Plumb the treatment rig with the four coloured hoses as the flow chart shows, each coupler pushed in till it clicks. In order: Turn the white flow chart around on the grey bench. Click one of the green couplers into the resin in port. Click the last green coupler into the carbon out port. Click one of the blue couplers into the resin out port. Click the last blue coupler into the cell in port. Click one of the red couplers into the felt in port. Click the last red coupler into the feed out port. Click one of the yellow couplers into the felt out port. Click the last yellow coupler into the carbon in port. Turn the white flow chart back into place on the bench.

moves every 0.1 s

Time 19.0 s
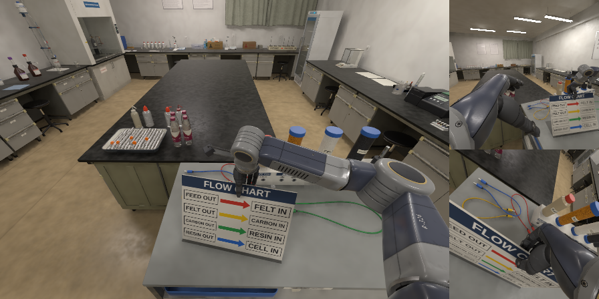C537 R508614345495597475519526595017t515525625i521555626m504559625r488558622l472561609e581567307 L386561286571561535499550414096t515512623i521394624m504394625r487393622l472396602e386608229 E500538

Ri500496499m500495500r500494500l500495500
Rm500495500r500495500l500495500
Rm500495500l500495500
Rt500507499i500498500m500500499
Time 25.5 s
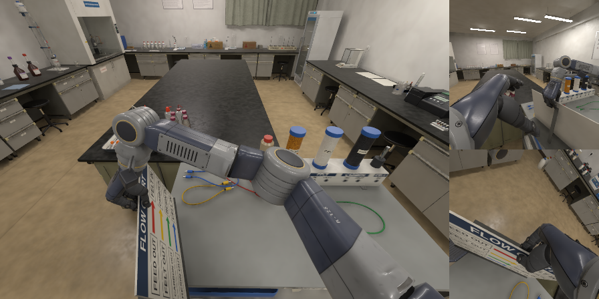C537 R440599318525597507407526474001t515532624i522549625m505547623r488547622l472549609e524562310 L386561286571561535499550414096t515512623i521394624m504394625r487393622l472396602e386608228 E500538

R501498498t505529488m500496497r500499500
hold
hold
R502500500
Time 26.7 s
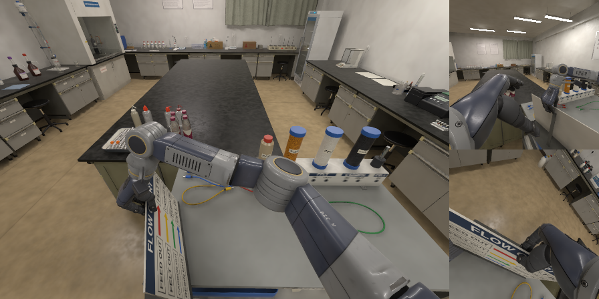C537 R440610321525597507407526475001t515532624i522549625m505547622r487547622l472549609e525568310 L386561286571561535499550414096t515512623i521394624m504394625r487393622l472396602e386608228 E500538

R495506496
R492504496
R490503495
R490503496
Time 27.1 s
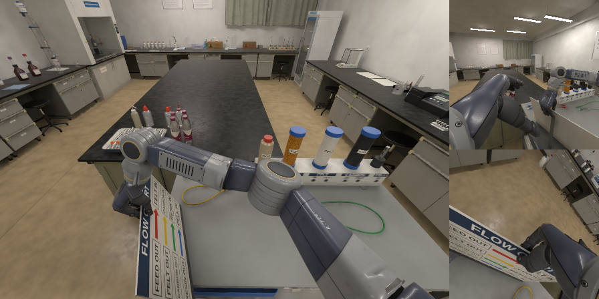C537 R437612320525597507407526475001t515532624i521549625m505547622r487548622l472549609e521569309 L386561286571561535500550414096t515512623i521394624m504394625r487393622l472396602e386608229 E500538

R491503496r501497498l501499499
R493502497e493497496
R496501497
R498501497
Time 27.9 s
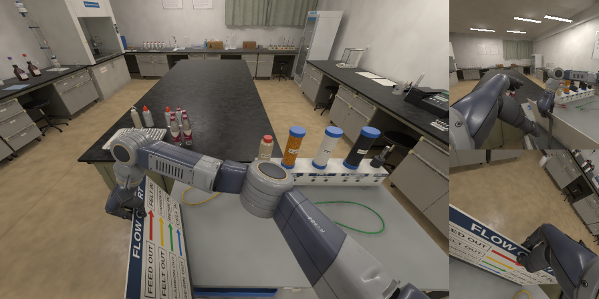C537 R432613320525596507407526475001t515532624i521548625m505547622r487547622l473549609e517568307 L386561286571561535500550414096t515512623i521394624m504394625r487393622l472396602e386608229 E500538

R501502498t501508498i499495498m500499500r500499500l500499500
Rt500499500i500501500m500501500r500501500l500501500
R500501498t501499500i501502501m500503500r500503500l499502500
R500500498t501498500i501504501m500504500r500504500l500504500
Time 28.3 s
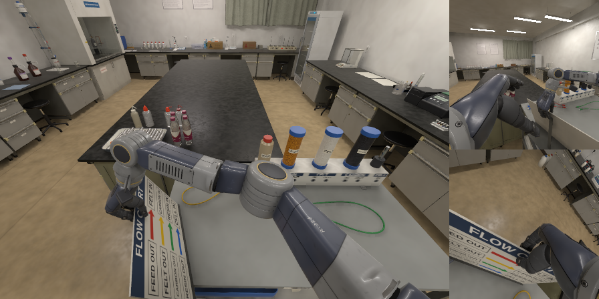C537 R432614320525597507407526475006t514528625i521550625m505548622r487549622l472550609e517568307 L386561286571561535499550414096t515512623i521394624m504394625r487393622l472396602e386608229 E500538

Rt501498499i500505501m500505500r500505500l500505500
R501498498t501492499i500517500m500515502r500515500l499518501
R502497498t501483499i500526501m500521503r500525501l499522501
R501494498t500482500i500524500m499524503r500526500l500525500
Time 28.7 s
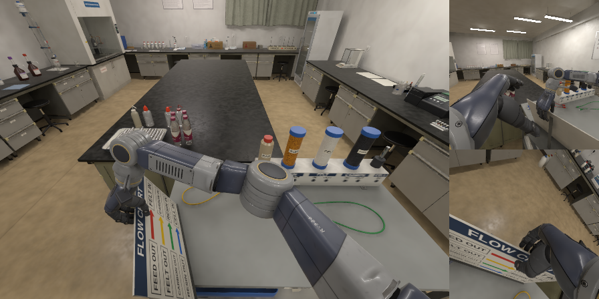C537 R432613319525597507407526475037t515516624i521570627m505566625r487569623l471570610e517568307 L386561286571561535499550414096t515512623i521394624m504394625r487393622l472396602e386608229 E500538

R500490498t500492500i500515499m499517501
R498484498t500501500r500507499
R497480498
R496476497
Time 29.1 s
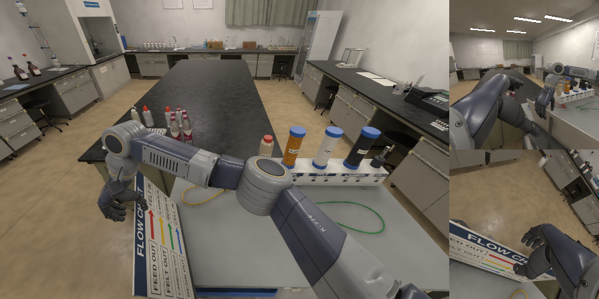C537 R431606319525597507407526475051t515513624i521580625m504579625r487580622l472581609e515564306 L386561286571561535499550414096t515512623i521394624m504394625r487393622l472396602e386608229 E500538

R497475497
R497476497
R497479497
R498483497
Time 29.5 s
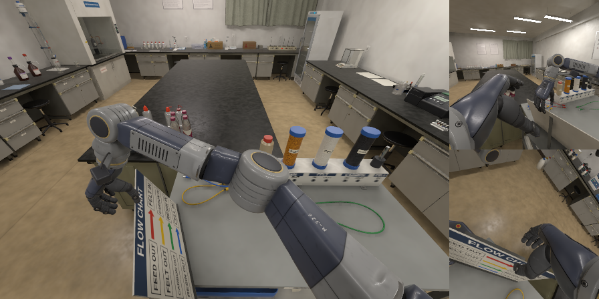C537 R429596318525597507407526475051t515514624i521580625m504579625r487580622l472581609e512559305 L386561286571561535500550414096t515512623i521394624m504394625r487393622l472396602e386608229 E500538

R499488498
R500494499
hold
hold
R502499498
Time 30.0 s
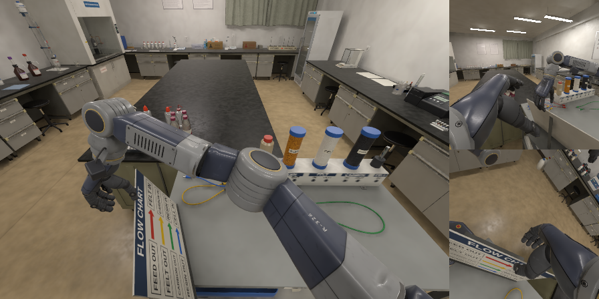C537 R428594318525597507407526475051t515514624i521580625m504579625r487580622l472581609e511557304 L386561286571561535499550414096t515512623i521394624m504394625r487393622l472396602e386608229 E500538

Rt500498501i499503501m500496499r500499500e499495500
Rt499490502i497512502m500480488r501485494l501494500
Rt499481501i495520500m501467469r502466477l504474492
Rt500478498i495521497m502471460r502464458l507458472
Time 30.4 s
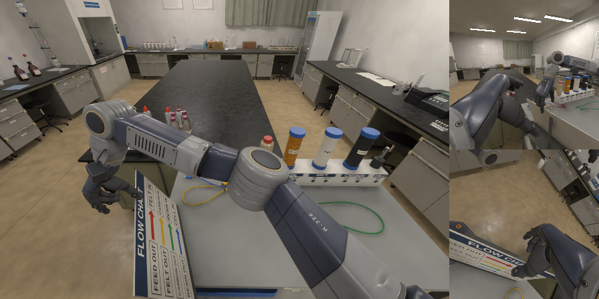C537 R428595318525597507407526475059t514499626i518596627m505551604r490554607l475563606e511557304 L386562286571561535499550414096t515512623i521394624m504394625r487393622l472396602e387608229 E500538

Rt501484497m502485466r500478457l505466456
Rr500493471l503484462
Rm500498493r501499489l500500479
Rm500500495r501500497l501500494
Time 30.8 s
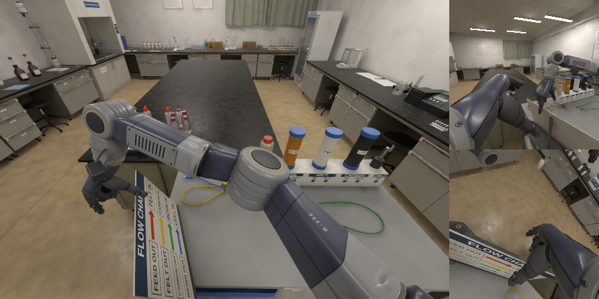C537 R428594318525597507407526475071t515488623i515605624m506543578r489540571l479539563e511557304 L386562286571561535500550414096t515512623i521394624m504394625r487393622l472396602e387608229 E500538

Rr501500498l501500498
R505500499500501500500t500511502i500488502r500500496l500500497
R514500500499504501500t500517502i500482502r500500496
R526501502497508501500
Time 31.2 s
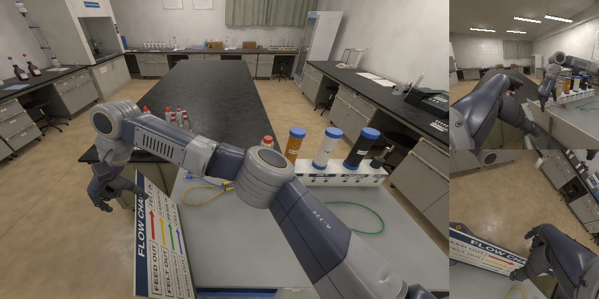C537 R432595319525597505406525479052t516500625i515591626m506543574r490540567l478539560e515558306 L386562286571561535500550414096t515512623i521394624m504394625r487393622l472396602e387608229 E500538

R540502503496513501500t500510500i500489500
R551503504495516501500t500508500i500489500e555512519
R557503504495518502500t500510500i500489500
R560503504494519502500t500510500i500489500
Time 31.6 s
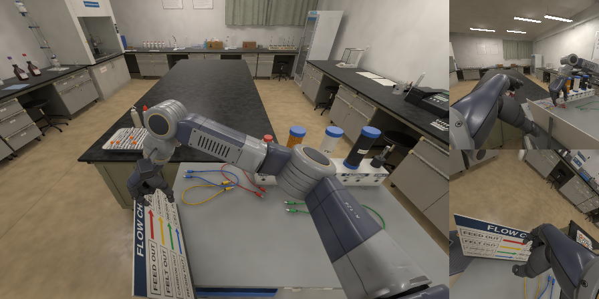C537 R454595320521597492402522501034t515512625i515578626m506543574r490540566l478539559e538563313 L386560286571561535499550414096t515512623i521394624m504394625r487393622l472396602e386608228 E500538

R560503504494519503500t500508500i500489500e563516502
R560504504494519503500t500508500i500494500e562514496
R560504504495519503500t500509500i500495500e561516489
R561504504495519503500t500504499i500493499e558517483
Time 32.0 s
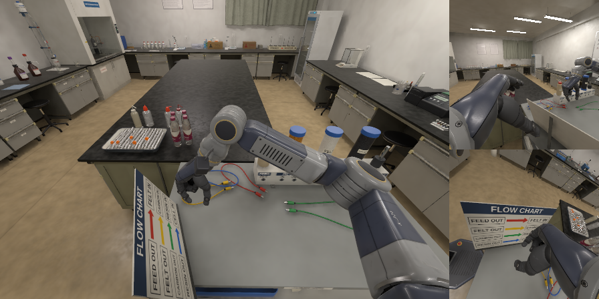C537 R480597322512597479406517528020t516522625i516570626m506543574r490540566l478539559e567570311 L386560286571561535500550414096t515512623i521394624m504394625r487393622l472396602e386608229 E500538

R561504505495519503500i500498499e556518477
R560506506495519504500t500506499i500495499e553520471
R558510508496519504500t500515497i501488497m500500497r500500497l501500498e549521466
R555515510496518504500t499500500i499502500m500501500r500499500l501500500e543524462
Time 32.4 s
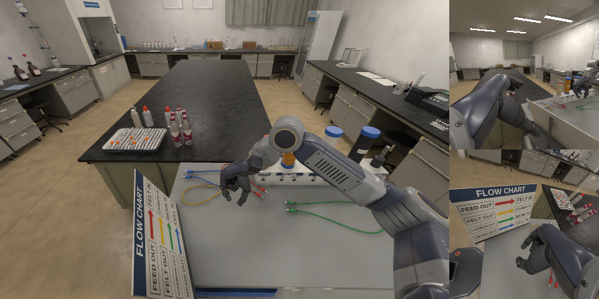C537 R505601325497596471417514554006t515531623i516560624m506543573r490540565l479539558e591579298 L385560286571561535500550414096t515512623i521394624m504394625r487393622l472396602e385608229 E500538

R552520514497518505500t499497501i499505501m500500501r500500501e535525460
R550525518498519505500r500500501
R549528519498519505500l500500501
R549529520498519505500
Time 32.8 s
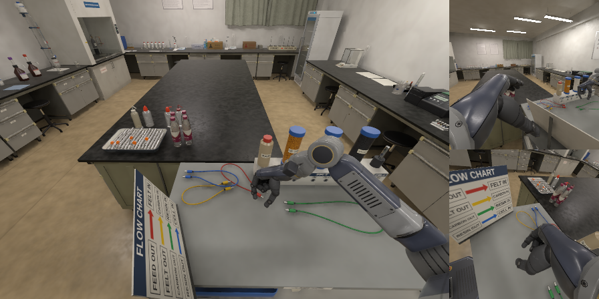C537 R527612333480594471435510576016t514525625i515567625m506543575r490540566l479539560e603592280 L385561286571561535499550414096t515512623i521394624m504394625r487393622l472396602e385608229 E500538

R549530520498519505500i500501500e511522463
R548530519499519505500e507520465
R548529519500519506500e502521468
R548530518500519506500e498520472
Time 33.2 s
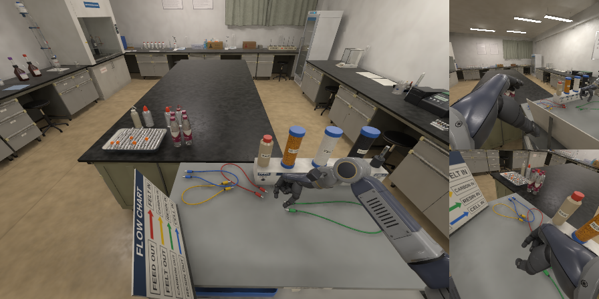C537 R547626343464591478459506591016t514525625i515568625m506543575r490540566l479539560e606602264 L385560286571561535499550414096t515512623i521394624m504394625r487393622l472396602e385608229 E500538

R548530518501519505500e496517476
R548529519501519505500e494515481
R547529519501519505500e493514485
R546530518502518505500e493513488
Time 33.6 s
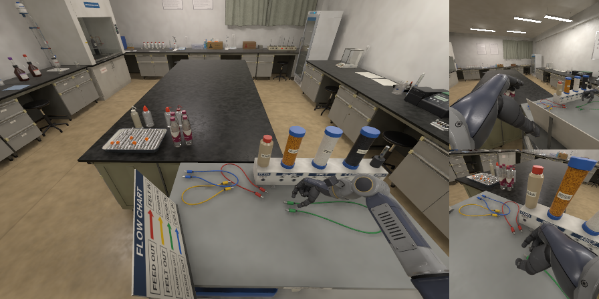C537 R568639352452587491487503599016t514525625i515568625m506543575r490540566l479539560e603609255 L385561286571561535499550414096t515512623i521394624m504394625r487393622l472396602e385608229 E500538

R543529516502518505500e492512492
R537528514502516504500e491510495
R525527510502512502500e492508498
R513525506502507501500
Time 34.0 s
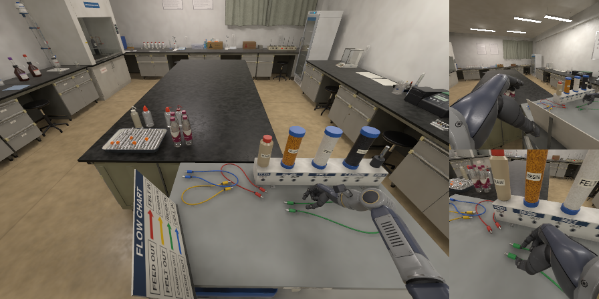C537 R582652358446584504508501600016t514525625i515568625m506543575r490540566l479539560e600613253 L385561286571561535499550414096t515512623i521394624m504394625r487393622l472396602e385608229 E500538

R504522503501504501500
R498518501
R497514500
R498508500
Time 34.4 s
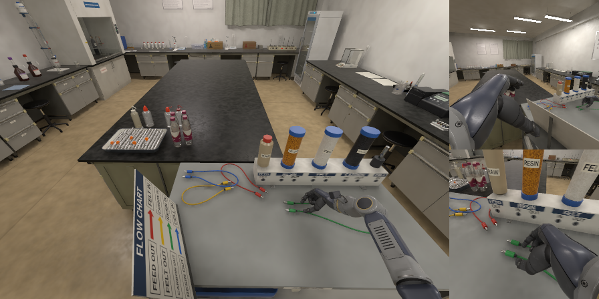C537 R582660359445584505510500599016t514525625i515568625m506543575r490540566l479539560e597616253 L385561286571561535499550414096t515512623i521394624m504394625r487393622l472396602e385608229 E500538

R499503499
hold
hold
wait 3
R499500499
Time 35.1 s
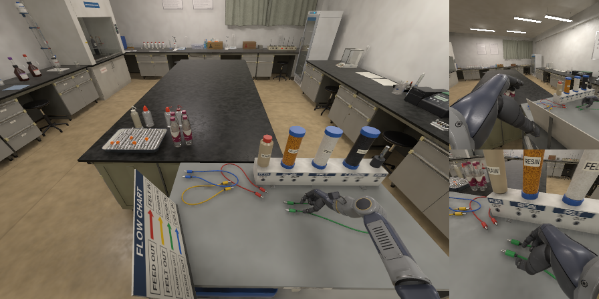C537 R581660359446584505510500599016t514525625i515568625m506543575r490540566l479539560e596617253 L385561286571561535499550414096t515512623i521394624m504394625r487393622l472396602e385608229 E500538

hold
hold
hold
R498501500
R496503500
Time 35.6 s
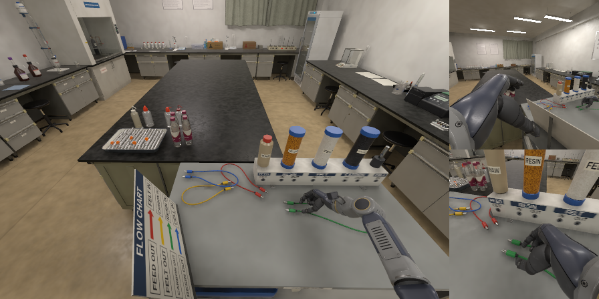C537 R580661359446584505510500599016t514525625i515568625m506543575r490540566l479539560e596617253 L385561286571561535499550414096t515512623i521394624m504394625r487393622l472396602e385608229 E500538

R493506500
R491508501
R490509501
R490510501500501500500
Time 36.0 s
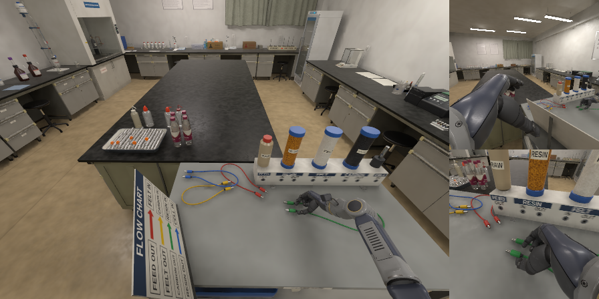C537 R576665360446584505510500599016t514525625i515568625m506543575r490540566l479539560e594618254 L385561286571561535499550414096t515512623i521394624m504394625r487393622l472396602e385608229 E500538

R491510501
R493509500
R496508499
R498507499
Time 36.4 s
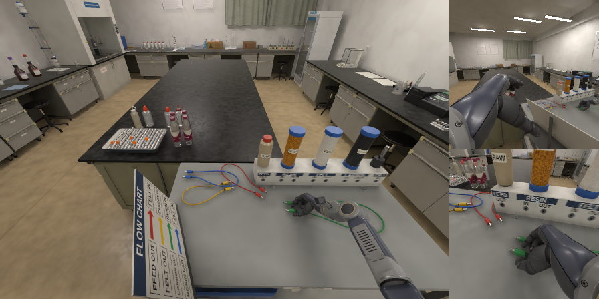C537 R574669360446584506511500599016t514525625i515568625m506543575r490540566l479539560e592620254 L385561286571561535499550414096t515512623i521394624m504394625r487393622l472396602e385608229 E500538

R498505499
R499503499
R500502499
hold
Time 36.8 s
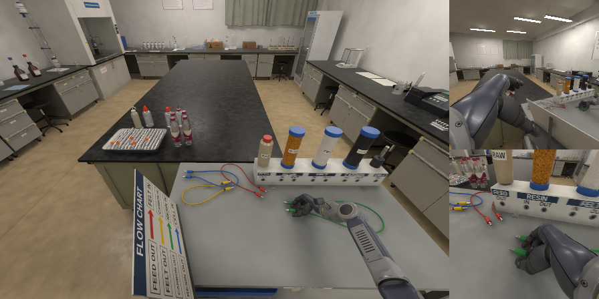C537 R573670361446584506511500599016t515525625i515568625m506543575r490540566l479539560e591620255 L385561286571561535499550414096t515512623i521394624m504394625r487393622l472396602e385608229 E500538

Rt500501500
hold
Rt500505500i500496500
Rt499506500
Ri500495500
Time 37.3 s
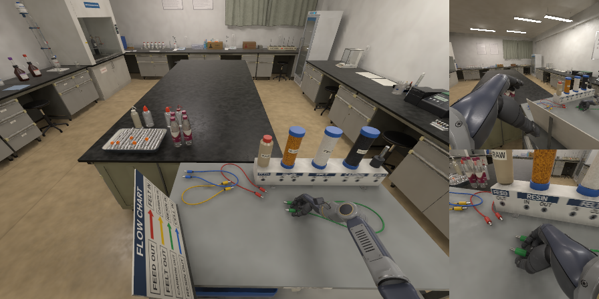C537 R573670361446584506511500599012t516528625i515566625m506543575r490540566l479539560e591620255 L385561287571561535499550414096t515512623i521394624m504394625r487393622l472396602e385608229 E500538

R500501499t499506500i500495500
Rt498506499i500495500
Rt498506499i500495500
Rt499506500i501495500
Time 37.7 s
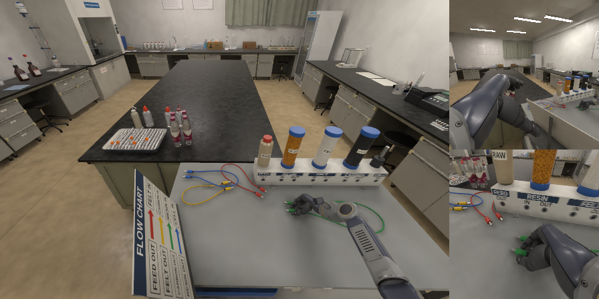C537 R573670361446584506511500599004t516533625i515561626m506543575r490540566l479539560e591620255 L385561286571561535499550414096t515512623i521394624m504394625r487393622l472396602e385608229 E500538

Rt500505498i501494498m500500499
Rt501516494i503484494m500500497r500500498l500500498
Rt502525489i505475488r500500497
Rt502528488i505474488m500500497r500500497l501500497
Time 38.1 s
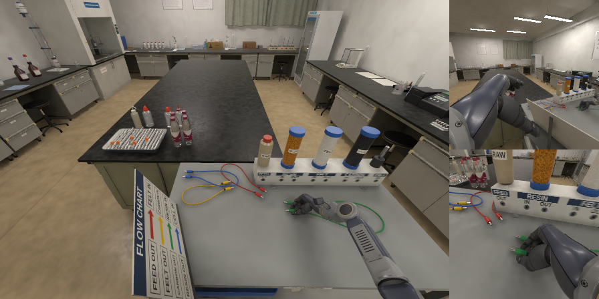C537 R573670361446584506511500599002t516534624i516559625m506544572r490540564l479539558e591620255 L385561286571561535499550414096t515512623i521394624m504394625r487393622l472396602e385608229 E500538

Ri505474488m500500497r500500497l501501497
Rm500500497r500500497
Rm500500497r500500497l501500498
Rm500500497r500500497l500500498
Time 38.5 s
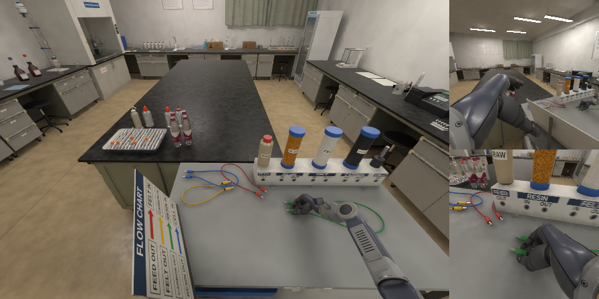C537 R573670361446584506511500599002t517535624i516559625m507544569r490540560l479540555e591620255 L385561286571561535499550414096t515512623i521394624m504394625r487393622l472396602e385608229 E500538

hold
R501495499m500500497r500501497l500500498e504497499
R501489499e506496499
R501481499t501520492i503481492m500500497l500501498e506496498
